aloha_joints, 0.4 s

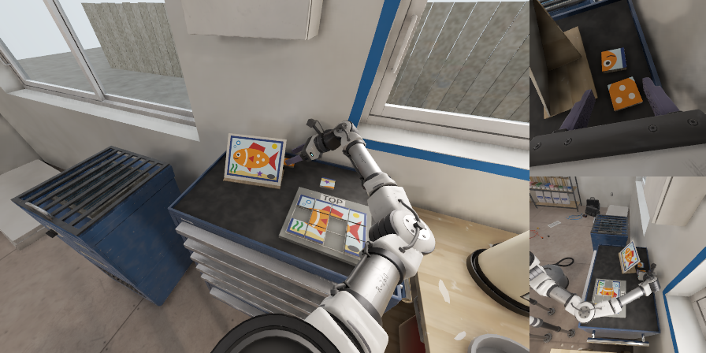R joints 47 82 -77 64 -59 73 -63, 910 -18 1006, 21 75 -63, 96 -28 -1, 74. Torso joints 669. Base. Camera 253 11 1468, 74 9 -66, 13 -99 0
[0.825, 1.425, -1.337, 1.109, -1.030, 1.270, -1.103, 0.67, 0.669, 0.000, 0.000, 0.000]

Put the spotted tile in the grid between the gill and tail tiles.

[0.827, 1.401, -1.348, 1.112, -1.042, 1.254, -1.118, 0.67, 0.669, 0.000, 0.000, 0.000]
